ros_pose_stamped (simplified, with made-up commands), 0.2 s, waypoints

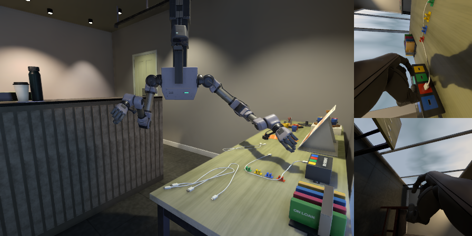R 509 -346 1030, 46 -50 -73, 84 51 18, 16, tips 16 25 108, 23 68 109, 5 44 74, -11 40 66, -27 38 59. L 526 671 910, 40 65 -65, -88 46 -9, 12, tips 16 -27 108, 23 -65 110, 5 -44 73, -11 -41 64, -27 -38 58. Base. Camera 1507 154 1239, -98 -12 -16, -12 99 0
right_pose: {position: {x: 0.5091, y: -0.3463, z: 1.0295}, orientation: {x: 0.484, y: 0.795, z: -0.101, w: 0.351}}
right_gripper: {position: 0.0159}
right_thumb: {thumb_x: 0.0155, thumb_y: 0.0249, thumb_z: 0.1083}
right_index: {index_x: 0.0228, index_y: 0.0679, index_z: 0.1095}
right_middle: {middle_x: 0.0050, middle_y: 0.0436, middle_z: 0.0744}
right_ring: {ring_x: -0.0113, ring_y: 0.0397, ring_z: 0.0660}
right_little: {little_x: -0.0271, little_y: 0.0380, little_z: 0.0594}
left_pose: {position: {x: 0.5262, y: 0.6709, z: 0.9098}, orientation: {x: -0.489, y: 0.764, z: 0.181, w: 0.380}}
left_gripper: {position: 0.0119}
left_thumb: {thumb_x: 0.0157, thumb_y: -0.0275, thumb_z: 0.1079}
left_index: {index_x: 0.0225, index_y: -0.0652, index_z: 0.1096}
left_middle: {middle_x: 0.0050, middle_y: -0.0437, middle_z: 0.0728}
left_ring: {ring_x: -0.0114, ring_y: -0.0409, ring_z: 0.0643}
left_little: {little_x: -0.0271, little_y: -0.0378, little_z: 0.0582}
base: {forward: 0.0000, left: 0.0000, turn_left: 0.000}

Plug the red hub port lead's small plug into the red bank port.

right_pose: {position: {x: 0.5095, y: -0.3463, z: 1.0297}, orientation: {x: 0.484, y: 0.795, z: -0.101, w: 0.351}}
right_gripper: {position: 0.0155}
right_thumb: {thumb_x: 0.0154, thumb_y: 0.0248, thumb_z: 0.1083}
right_index: {index_x: 0.0227, index_y: 0.0680, index_z: 0.1095}
right_middle: {middle_x: 0.0050, middle_y: 0.0428, middle_z: 0.0746}
right_ring: {ring_x: -0.0114, ring_y: 0.0396, ring_z: 0.0660}
right_little: {little_x: -0.0269, little_y: 0.0380, little_z: 0.0595}
left_pose: {position: {x: 0.5192, y: 0.6602, z: 0.9178}, orientation: {x: -0.489, y: 0.764, z: 0.179, w: 0.381}}
left_thumb: {thumb_x: 0.0154, thumb_y: -0.0276, thumb_z: 0.1079}
left_index: {index_x: 0.0223, index_y: -0.0650, index_z: 0.1090}
left_middle: {middle_x: 0.0050, middle_y: -0.0439, middle_z: 0.0738}
left_ring: {ring_x: -0.0116, ring_y: -0.0404, ring_z: 0.0656}
left_little: {little_x: -0.0273, little_y: -0.0378, little_z: 0.0585}
